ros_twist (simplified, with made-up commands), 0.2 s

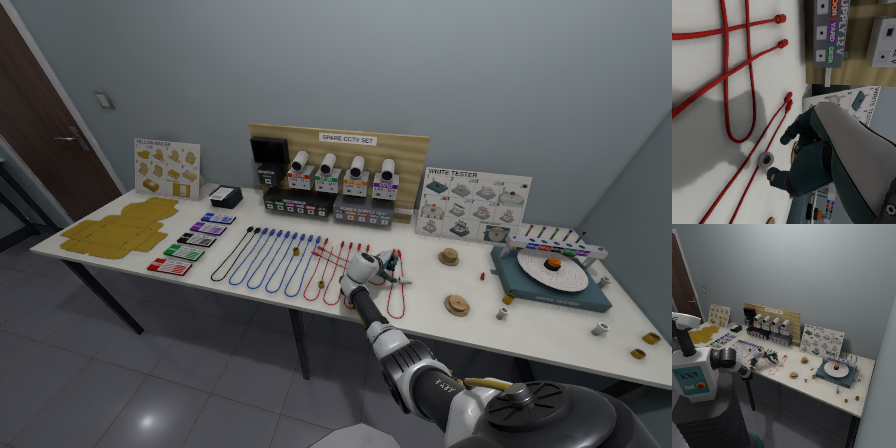R 495 -490 46, -34 -61 -71, 87 -49 0, 21, tips 15 22 124, 15 72 125, 6 43 75, -10 40 66, -21 39 59. Base. Camera 72 -43 738, 70 -35 -62, -45 -89 0

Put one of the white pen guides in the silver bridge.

twist: {linear: {x: -0.001, y: -0.001, z: -0.005}, angular: {x: -0.02, y: 0.02, z: -0.01}}
gripper: {position: 0.020}
thumb: {thumb_x: 0.000, thumb_y: 0.000, thumb_z: 0.000}
index: {index_x: 0.000, index_y: 0.000, index_z: 0.000}
middle: {middle_x: 0.000, middle_y: 0.000, middle_z: 0.000}
ring: {ring_x: 0.000, ring_y: 0.000, ring_z: 0.000}
little: {little_x: 0.000, little_y: 0.000, little_z: 0.000}
cmd_vel: {linear: {x: 0.000, y: 0.000}, angular: {z: 0.00}}
